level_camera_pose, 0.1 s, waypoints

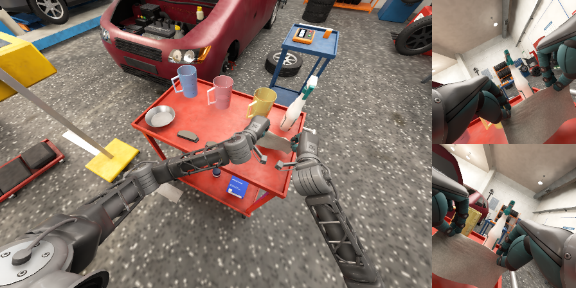R 316 481 319, 15 80 58, 39 -58 71, 0, tips 15 34 125, 24 48 125, 6 51 125, -10 41 62. L 203 486 380, 42 80 43, -39 59 -71, 0, tips 17 -40 124, 24 -52 125, 6 -51 125, -10 -41 62. Camera 1444, 0 84 54, 100 0 0
R579620330515580558539442571000t500500500i500500500m500500500r500500500 L551621345542580543461559429000t500500500i500500500m500500500r500500500

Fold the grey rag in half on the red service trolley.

R577621327511588547543453577000t499505499i499497500m500498498r500500499 L549620342536587534457548423000t498498499i499502500m500500499r500500499
